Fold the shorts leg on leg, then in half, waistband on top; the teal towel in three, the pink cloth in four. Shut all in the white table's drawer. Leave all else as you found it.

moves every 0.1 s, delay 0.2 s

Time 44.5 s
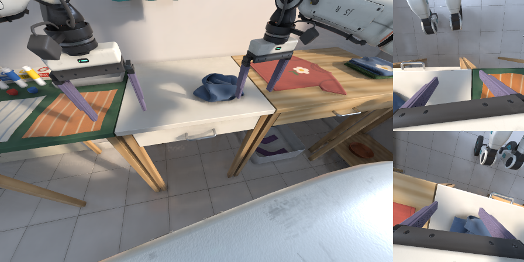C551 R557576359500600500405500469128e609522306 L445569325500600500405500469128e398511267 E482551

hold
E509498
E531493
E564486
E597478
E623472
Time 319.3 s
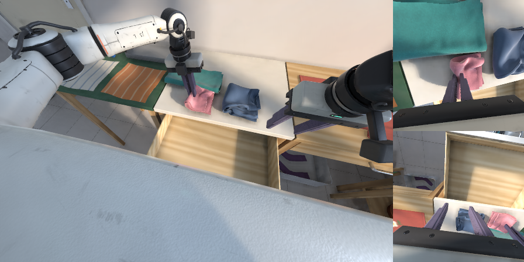C560 R563581301507596528403500525064e624506247 L498609362518598496595482475009e425541321 E514560

L507482497500500502500
L507482497500500504500
L509480496501500504500
L509479495501500504500
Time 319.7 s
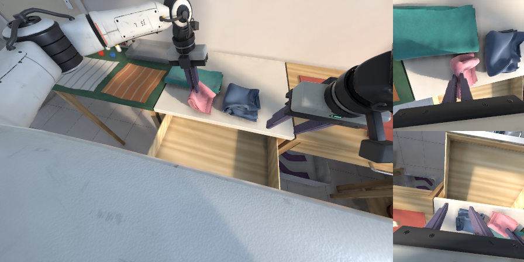C560 R563581301507596528403500525064e624506247 L501602360516599496595484475009e427537322 E514560

L509479495501500504500
L509481494501500504500
L510483494501500505500
L509486493501500505500
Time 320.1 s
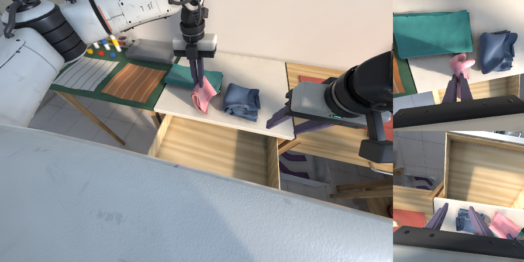C560 R563581301507596528403500525064e624506247 L505593358510599498596490475009e433532323 E514560

L507489489
L505491485
L504492480
L503493474
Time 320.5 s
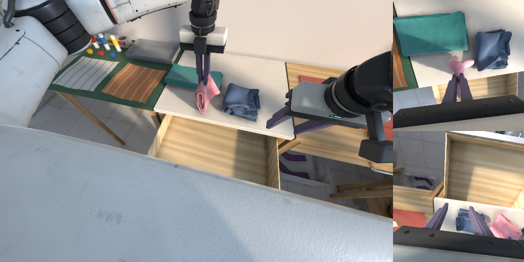C560 R563581301507596528403500525064e624506247 L509587354505600499597495475009e438528323 E514560

L502494470
L500495469
L500496469
L500497470
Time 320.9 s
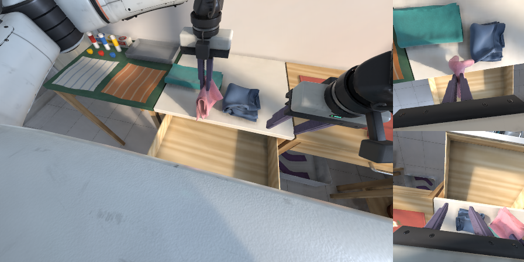C560 R563581301507596528403500525064e624506247 L510584343505600499597495475009e435526323 E514560

L499499471
L498501471
L498503470
L498503470
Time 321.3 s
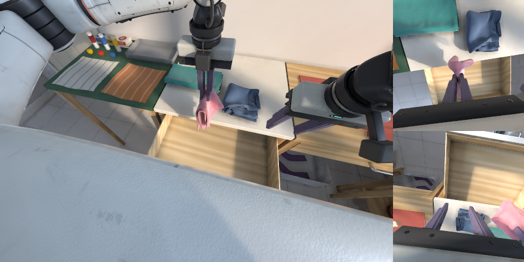C560 R563581301507596528403500525064e624506247 L510583329505600499597495475009e432526323 E514560

L498504470
L497505470
L497506472
L497506473
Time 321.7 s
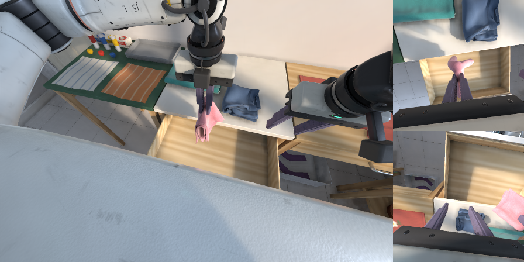C560 R563581301507596528403500525064e624506247 L509585316505600499597495475009e431526322 E514560

L497506475
L497507477
L498507480e503499500
L498507482
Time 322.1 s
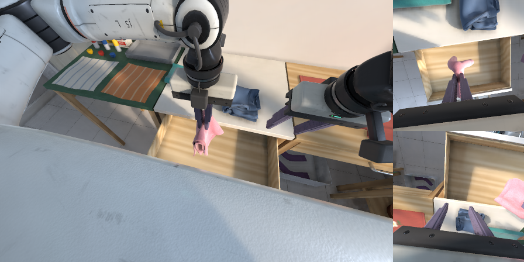C560 R563581301507596528403500525064e624506247 L507587305505600499597495475009e431527322 E514560

L498508483
L498509483
L498510483
L498511484
